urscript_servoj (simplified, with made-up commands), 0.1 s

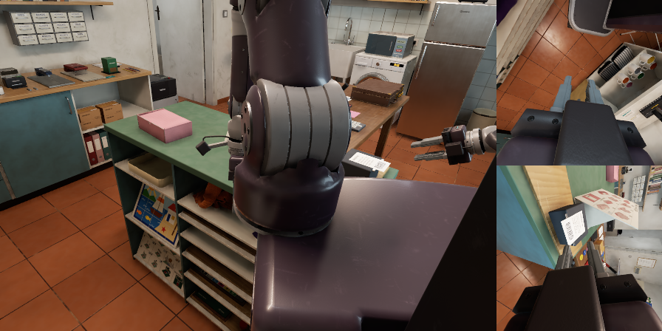R joints 28 56 22 75 -98 -60 -59, 568 -238 171, 49 71 -50, 29 40 87, 30. L joints 15 33 24 119 -12 18 -93, 293 264 131, -23 0 -97, -97 0 23, 30. Torso joints 880. Base. Camera -253 221 551, 87 4 -50, 8 -100 4
right: servoj([0.4827, 0.9822, 0.3846, 1.3103, -1.7177, -1.0544, -1.0253])
right: rq_move(174)
left: servoj([0.2560, 0.5738, 0.4122, 2.0814, -0.2102, 0.3069, -1.6175])
left: rq_move(174)
set_torso([0.880])
set_base([0.000, 0.000, 0.0000])

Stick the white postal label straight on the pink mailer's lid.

right: servoj([0.4955, 1.0682, 0.3885, 1.2449, -1.6825, -1.1207, -1.0704])
